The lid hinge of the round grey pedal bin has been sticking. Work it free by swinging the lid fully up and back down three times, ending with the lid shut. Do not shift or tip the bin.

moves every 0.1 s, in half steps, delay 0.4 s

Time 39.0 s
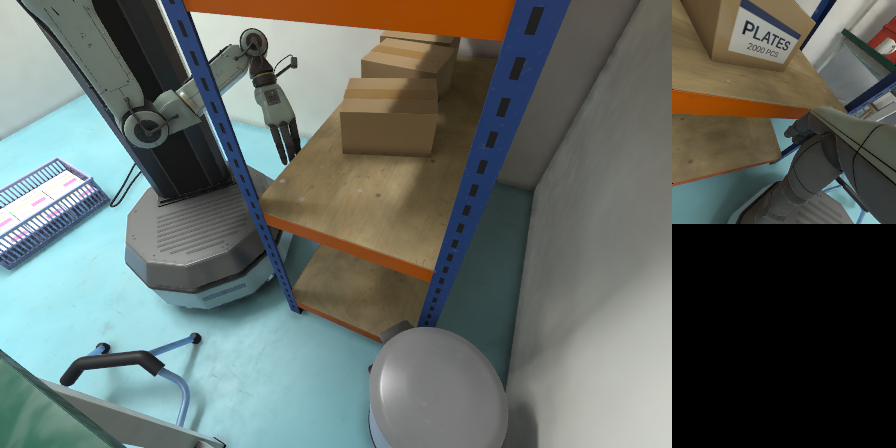C550 R455638446500600500535500406115t519487648i527625649m505626650r484626645e373601423

hold
R494500492
R484500477
R471500459498498501500
R459500444497500504500
R451498433498502505500
R445496424498502505500
R441494420498502505500
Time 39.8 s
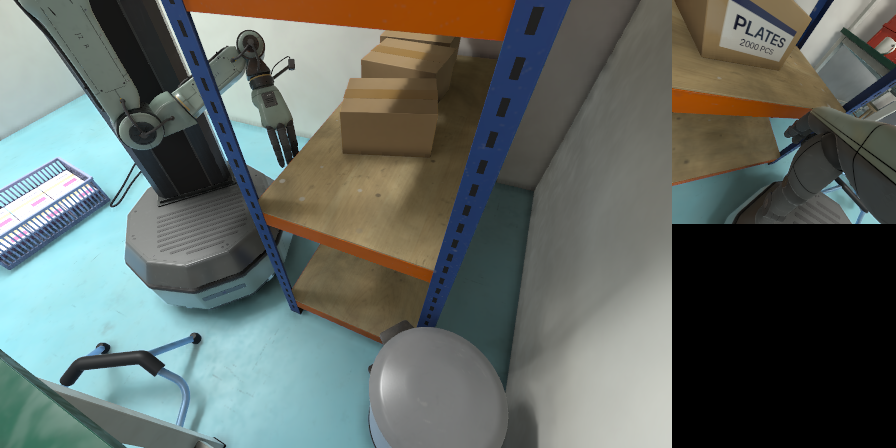C550 R453638442500600500536500407115t519487648i527625649m505626650r484626645e371600421

R439490421497502508500
R442484422494504510500
R443480421492506511500
R446474422488504512500
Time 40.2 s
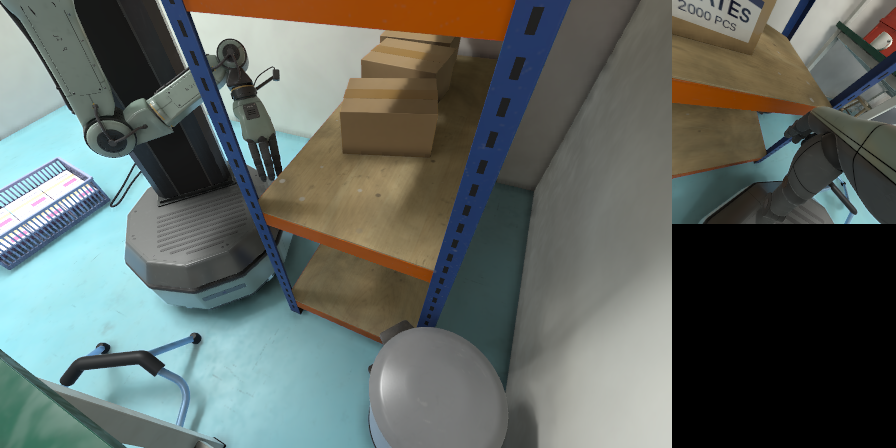C550 R441638427496600499535501406115t519487648i527625649m505626650r484626645e358599414

R449468423486504513500
R458462423484504517500
R466456421483504520500
R472450420484504521500
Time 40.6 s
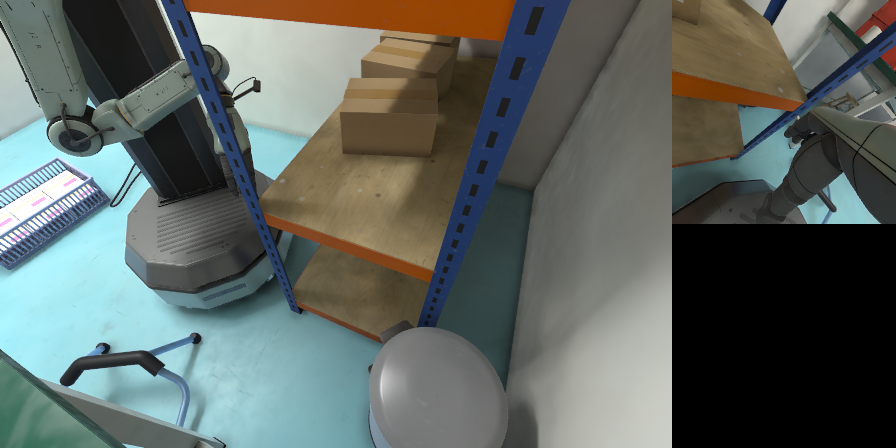C550 R428634409488599496532500405115t519487648i527625649m505626650r484626645e342595411

R476448420486504525500
R484452427492502524500
R489460436501502520500
R491464442506500517500
